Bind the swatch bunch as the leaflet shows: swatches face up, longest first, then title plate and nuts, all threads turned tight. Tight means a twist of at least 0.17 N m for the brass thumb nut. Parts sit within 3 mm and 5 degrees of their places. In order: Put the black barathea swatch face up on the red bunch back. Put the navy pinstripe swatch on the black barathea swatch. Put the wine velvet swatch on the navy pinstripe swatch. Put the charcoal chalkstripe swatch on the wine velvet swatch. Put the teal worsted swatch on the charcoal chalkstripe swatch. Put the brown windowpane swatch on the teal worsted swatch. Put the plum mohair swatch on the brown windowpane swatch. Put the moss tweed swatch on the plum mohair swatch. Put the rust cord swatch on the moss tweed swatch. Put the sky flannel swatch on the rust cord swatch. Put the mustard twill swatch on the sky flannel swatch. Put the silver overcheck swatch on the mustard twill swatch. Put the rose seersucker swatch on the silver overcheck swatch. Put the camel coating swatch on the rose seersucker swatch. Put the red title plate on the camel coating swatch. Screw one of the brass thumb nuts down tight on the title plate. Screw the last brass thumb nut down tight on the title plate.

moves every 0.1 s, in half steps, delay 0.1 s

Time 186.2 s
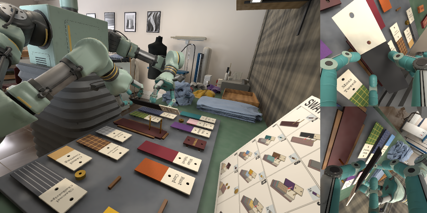C520 R479544394534564568529424558037t500474647i523513647m477513647e415540312 L504552399471576442466435432060t500540646i531480646m469480646e516520503

R512516528500498500500
R512520528
R510520526
R506516520
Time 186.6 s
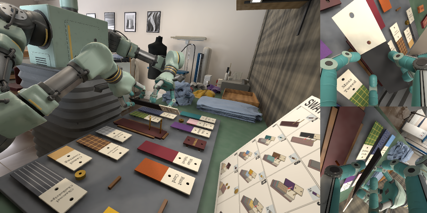C520 R481547399534564569528424558037t500474647i523513647m477513647e418543315 L504552399471576442466435432060t500540646i531480646m469480646e516520503

R502508512
R500502506
hold
hold
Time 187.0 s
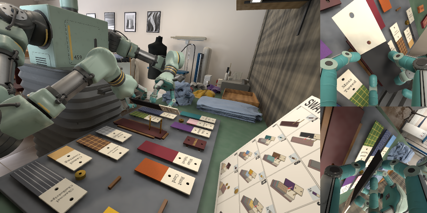C520 R482549401534564569529424558037t500474647i523513647m477513647e419544317 L504552399471576442466435432060t500540646i531480646m469480646e516520503

hold
Rt500505500i496498500m504497500
hold
Rt500505500i496497500m504497500
Rt500505500i496497500m504498500
